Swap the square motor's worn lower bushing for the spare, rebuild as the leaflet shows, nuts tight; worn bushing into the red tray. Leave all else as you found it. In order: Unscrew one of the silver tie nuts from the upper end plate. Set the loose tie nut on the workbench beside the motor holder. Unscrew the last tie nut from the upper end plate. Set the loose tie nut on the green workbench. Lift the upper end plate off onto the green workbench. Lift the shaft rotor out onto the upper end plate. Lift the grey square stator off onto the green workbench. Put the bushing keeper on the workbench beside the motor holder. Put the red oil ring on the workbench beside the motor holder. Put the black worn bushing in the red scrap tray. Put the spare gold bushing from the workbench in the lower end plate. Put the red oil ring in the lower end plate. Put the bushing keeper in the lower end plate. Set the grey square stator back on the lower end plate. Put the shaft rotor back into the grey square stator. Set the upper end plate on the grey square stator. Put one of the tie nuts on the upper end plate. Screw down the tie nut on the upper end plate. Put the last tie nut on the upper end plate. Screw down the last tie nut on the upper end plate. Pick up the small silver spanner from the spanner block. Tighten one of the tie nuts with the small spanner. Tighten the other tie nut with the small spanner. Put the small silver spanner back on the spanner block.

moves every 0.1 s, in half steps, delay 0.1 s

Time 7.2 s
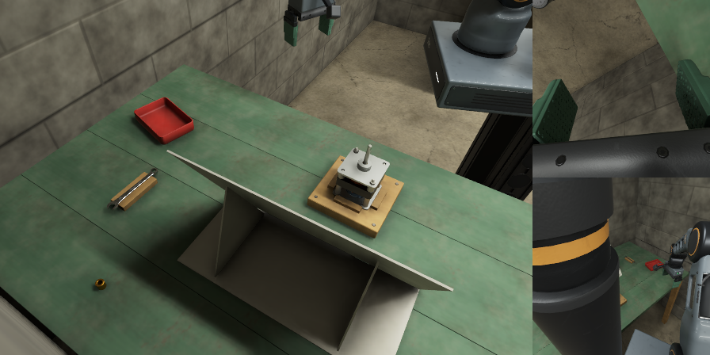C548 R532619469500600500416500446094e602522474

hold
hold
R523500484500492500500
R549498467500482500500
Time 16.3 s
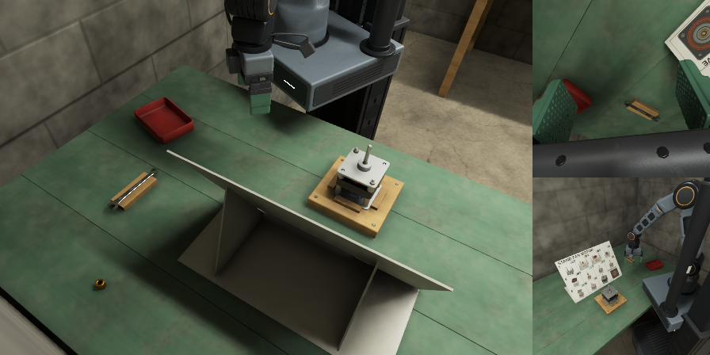C548 R499619407500600500525500403094e520510464

B475499541
R504498500 B467499551
B464499554
B465499555
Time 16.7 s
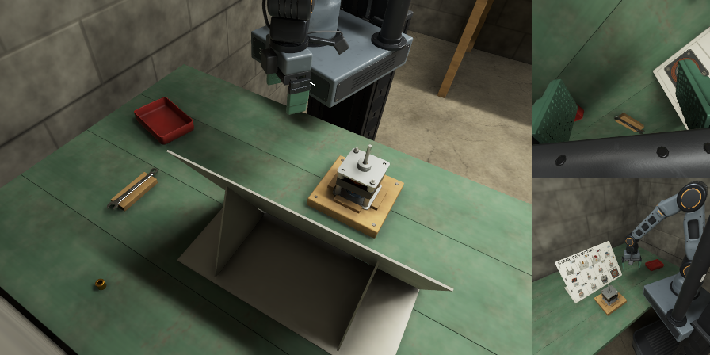C548 R519619408500600500537500407094e533510468

B469499550
B476499539
R499500501 B487500521
B499500507
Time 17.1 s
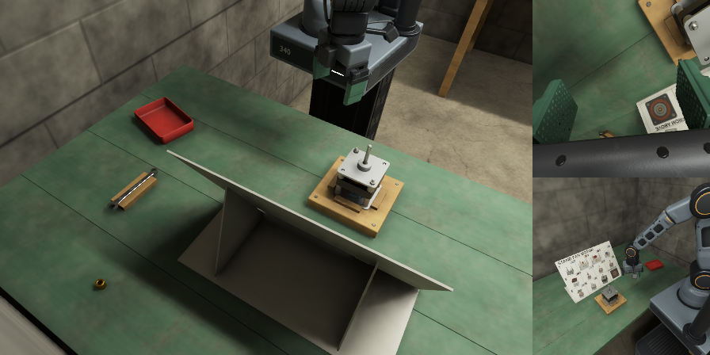C548 R544619415500600500551500414094e547510476

R496502499 B515500504
B531501509
R496502496 B543501517
B550502518
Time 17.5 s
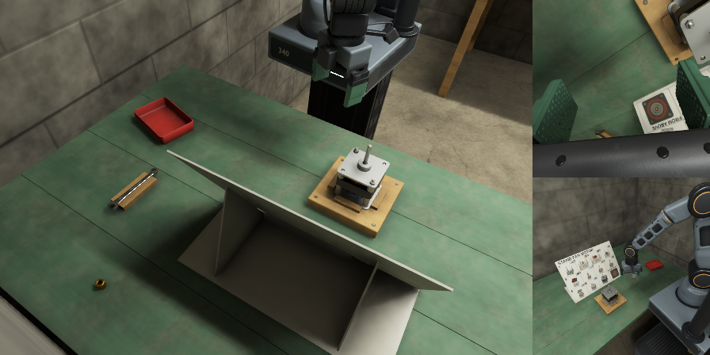C548 R540619411500600500552500414094e544510471

B551502516
B546501512
B533501506
B517501504
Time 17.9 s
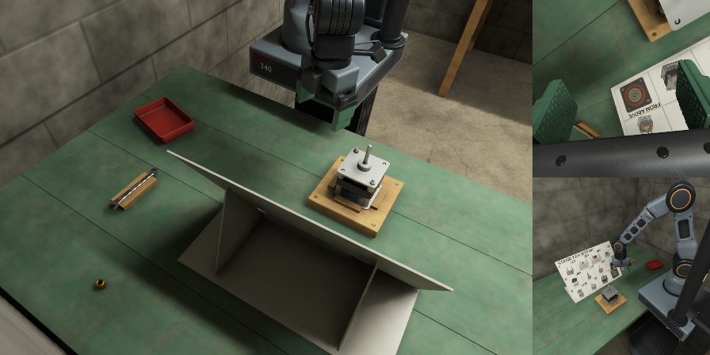C548 R531619393500600500555500417094e533510454

B504501506
B500501515
B500501531
R502500499 B500501546
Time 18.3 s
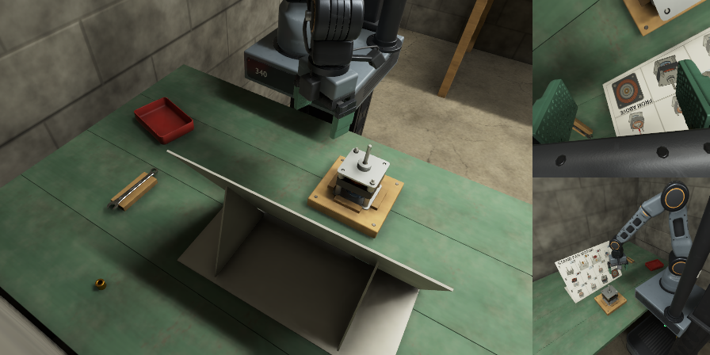C548 R532619390500600500558500418094e531510450

B500501557
B500501565
B499501570
B499501570
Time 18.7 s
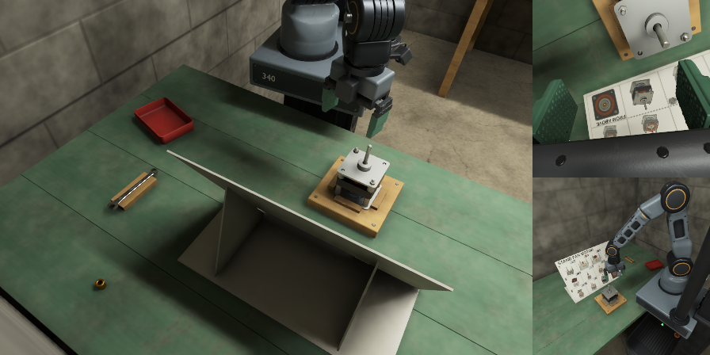C548 R548619389500600500571500429094e537510449

B500501566
B500501559
B500501548
B500501536
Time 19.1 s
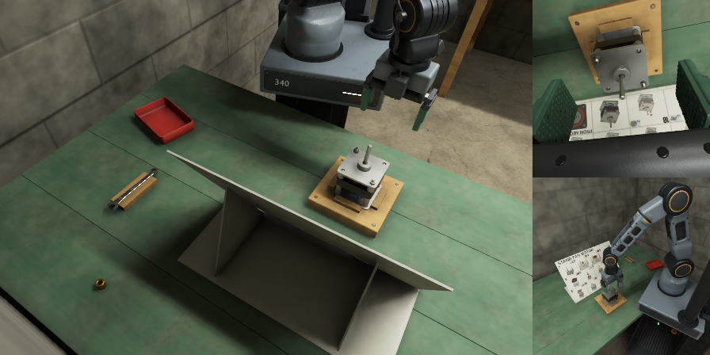C548 R568619393500600500583500445094e545510450

B500501520
hold
R498500499
hold
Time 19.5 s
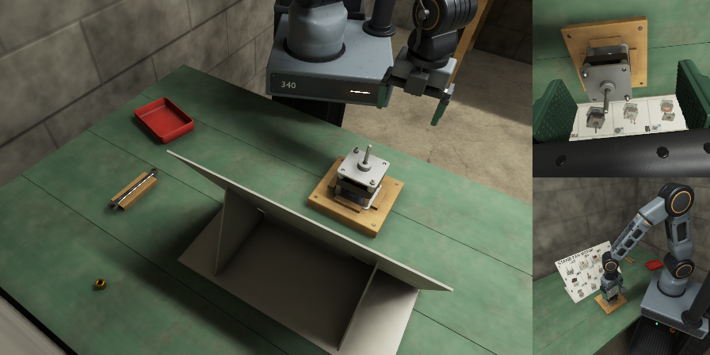C548 R574619396500600500587500451094e547510450

hold
hold
R494502500500520500460 B500500500
R485506498500544500460
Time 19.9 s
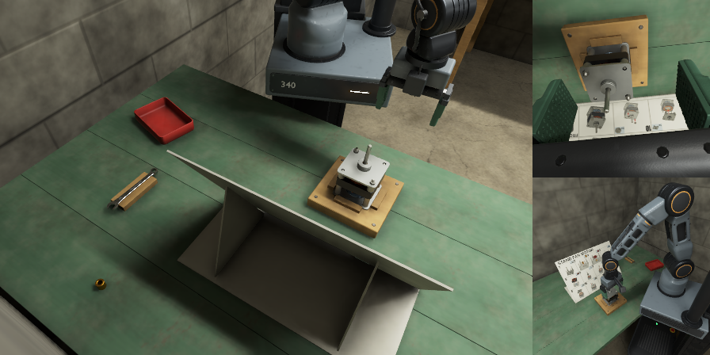C548 R574619395500600500587500451094e547510450

R477508498500566500460
R473510499500580500500
R470510497500588500460
R468510498500590500460
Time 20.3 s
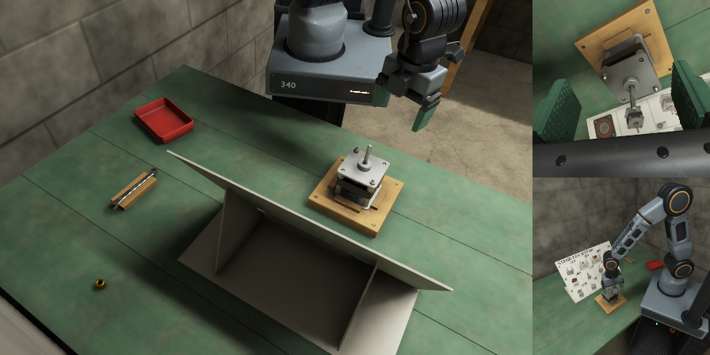C548 R569620395500600500556500417082e546510449

R470510497499590498460
R470510497499592498460
R468510498500592500464
R468510498500592500500
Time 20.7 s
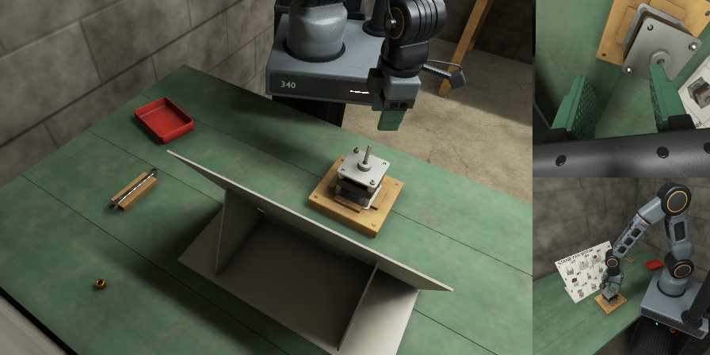C548 R563623394501600500489500401045e545510448

R470512497500592500500
R470514497500588500500
R475522498500578500500
R481534499500560500500
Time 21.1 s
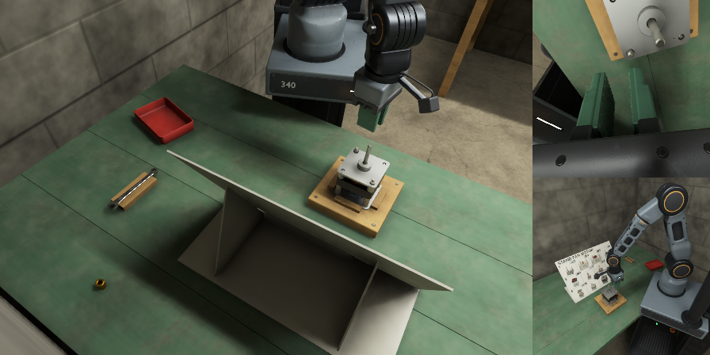C548 R556625394500600500428500431018e543511447

R489556499500536500500
R495572497500514500500
R498562499
R500542500
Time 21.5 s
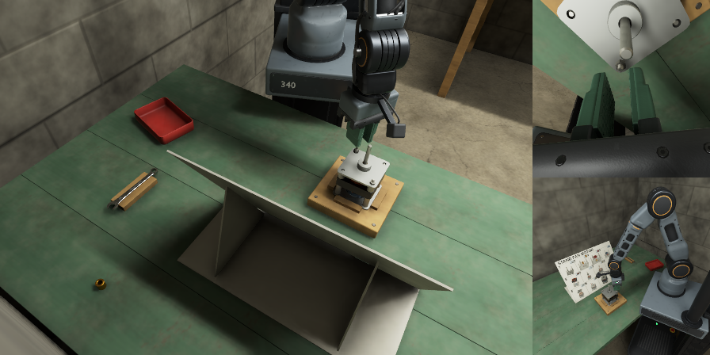C548 R553637394500600500410501456018e544515437

R501524502
R500512500498500501482
R500504500
hold
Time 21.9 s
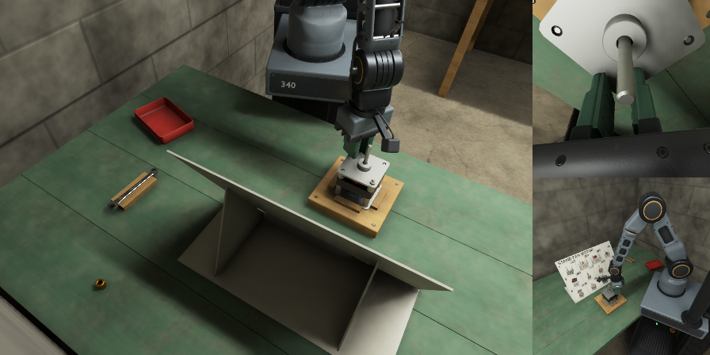C548 R553644394500600500410500456018e545518431

hold
hold
hold
hold
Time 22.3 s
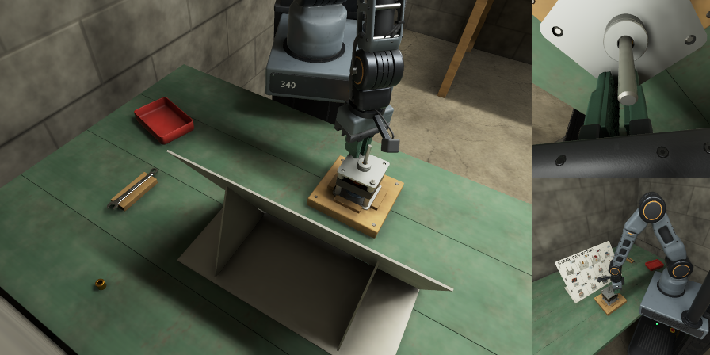C548 R553644394500600500410500456009e546518431

hold
R500500500500450500500
R500500500501402502500
R500500500501386502500
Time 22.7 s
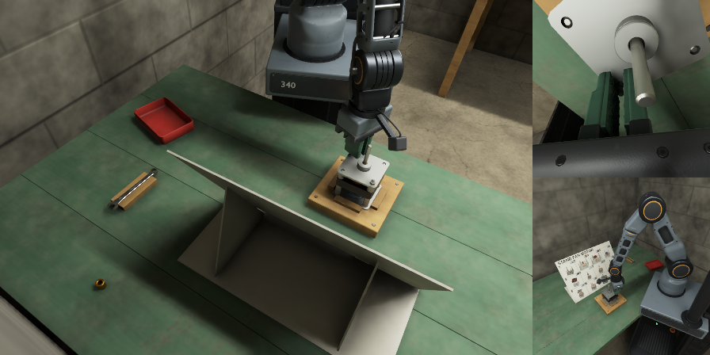C548 R553644394500600500425500434009e546518431

R500500500500386500500
R500500500500388500500
R500500500501388502500
R500500500501386502500
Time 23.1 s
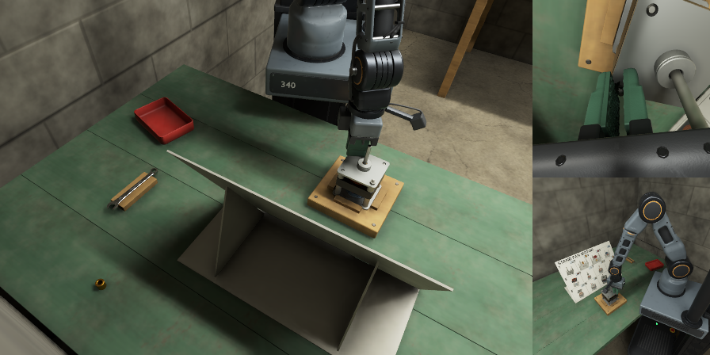C548 R553644394500600500501500400009e545518431

R500500500500384500500
R501500502500386500500
R501500502500386500500
R501500502500386500500
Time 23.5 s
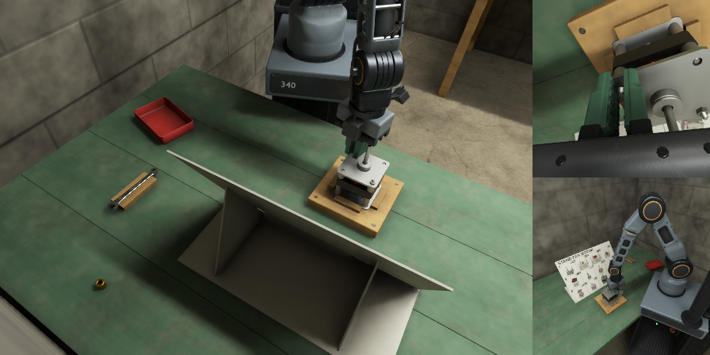C548 R553644393500600500578500437009e546518431

R501500502500386500500
R501500502501386502500
R499500502501388502500
R499500502500386500500
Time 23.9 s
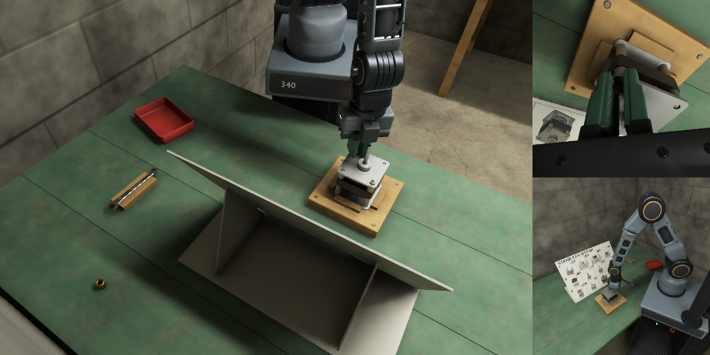C548 R553644393500600500598500518009e546518431

R499500502500384500500
R499500502500384500500
R499500502500386500500
R498500501501386502500
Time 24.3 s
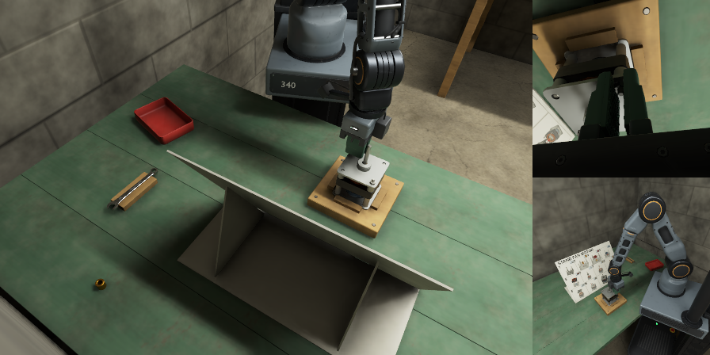C548 R553644393500600500548499588009e546518431

R498500501499386502500
R498500501498386501500
R498500501500386500500
R498500501500388500500
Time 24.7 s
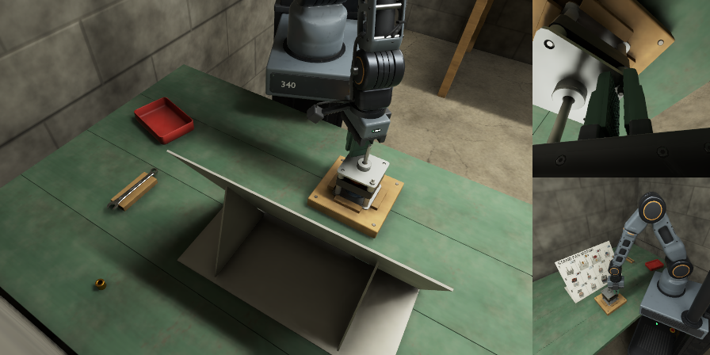C548 R553643394500600500464500593009e546518431

R498500499500394500500
R498500499500432500500
hold
hold
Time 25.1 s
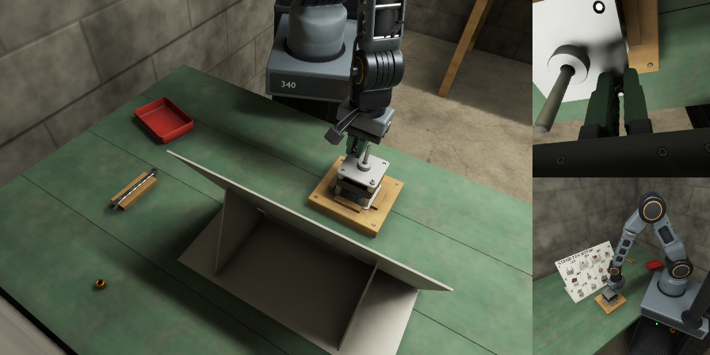C548 R553643394500600501417500555009e546518431

R499500498498500501500
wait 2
R499500498500502500510
R499500498500500500507
hold
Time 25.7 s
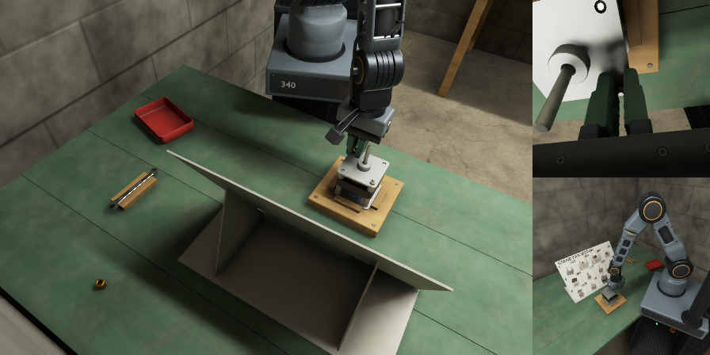C548 R553643394500600501417500555009e546518431

hold
hold
hold
R499500502500510500500
